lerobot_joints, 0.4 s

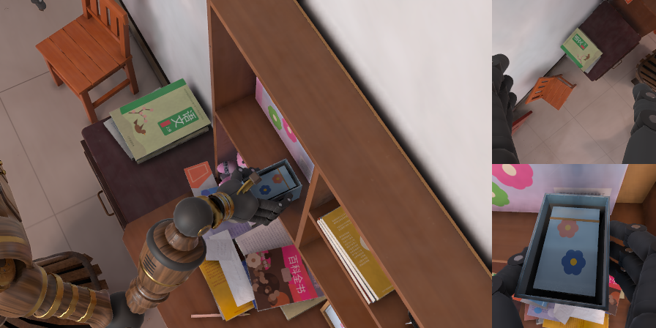R joints 30 17 119 25 -93 92, 659 -263 481, 80 17 -58, 20 -98 0, 69, tips 0 -47 145, 23 42 147, 0 39 147, -23 37 146. L joints 29 108 130 -70 79 -98, 419 372 604, 42 -8 -91, -68 -69 -25, 126, tips 0 76 145, 23 -74 147, 0 -74 147, -23 -74 147. Torso joints 840. Camera 341 -761 1874, 19 37 -91, 90 -43 2
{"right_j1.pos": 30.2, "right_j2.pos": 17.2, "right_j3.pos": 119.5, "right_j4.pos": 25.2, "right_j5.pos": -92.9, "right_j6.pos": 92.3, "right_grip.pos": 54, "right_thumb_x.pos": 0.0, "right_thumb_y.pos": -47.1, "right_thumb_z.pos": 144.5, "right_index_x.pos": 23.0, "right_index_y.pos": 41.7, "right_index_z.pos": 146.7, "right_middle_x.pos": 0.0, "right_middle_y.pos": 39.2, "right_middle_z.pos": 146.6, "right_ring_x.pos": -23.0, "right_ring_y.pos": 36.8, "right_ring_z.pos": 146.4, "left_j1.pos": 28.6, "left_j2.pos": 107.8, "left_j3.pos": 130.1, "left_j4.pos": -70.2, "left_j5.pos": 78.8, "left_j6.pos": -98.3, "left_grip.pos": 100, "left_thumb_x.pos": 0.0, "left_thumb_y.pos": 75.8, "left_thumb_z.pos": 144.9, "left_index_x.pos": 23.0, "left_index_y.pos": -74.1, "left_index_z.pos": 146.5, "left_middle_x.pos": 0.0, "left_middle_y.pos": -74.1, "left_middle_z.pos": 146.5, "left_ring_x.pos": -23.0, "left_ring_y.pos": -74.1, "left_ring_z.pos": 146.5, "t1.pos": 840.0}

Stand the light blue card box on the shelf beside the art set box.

{"right_j1.pos": 32.2, "right_j2.pos": 17.6, "right_j3.pos": 111.8, "right_j4.pos": 26.8, "right_j5.pos": -87.4, "right_j6.pos": 89.1, "right_grip.pos": 43, "right_thumb_x.pos": 0.0, "right_thumb_y.pos": -34.2, "right_thumb_z.pos": 144.0, "right_index_x.pos": 23.0, "right_index_y.pos": 30.6, "right_index_z.pos": 145.5, "right_middle_x.pos": 0.0, "right_middle_y.pos": 29.3, "right_middle_z.pos": 145.6, "right_ring_x.pos": -23.0, "right_ring_y.pos": 27.8, "right_ring_z.pos": 145.3, "left_j1.pos": 29.3, "left_j2.pos": 106.7, "left_j3.pos": 130.2, "left_j4.pos": -70.7, "left_j5.pos": 80.0, "left_j6.pos": -98.0, "left_grip.pos": 100, "left_thumb_x.pos": 0.0, "left_thumb_y.pos": 75.8, "left_thumb_z.pos": 144.9, "left_index_x.pos": 23.0, "left_index_y.pos": -74.1, "left_index_z.pos": 146.5, "left_middle_x.pos": 0.0, "left_middle_y.pos": -74.1, "left_middle_z.pos": 146.5, "left_ring_x.pos": -23.0, "left_ring_y.pos": -74.1, "left_ring_z.pos": 146.5, "t1.pos": 840.0}
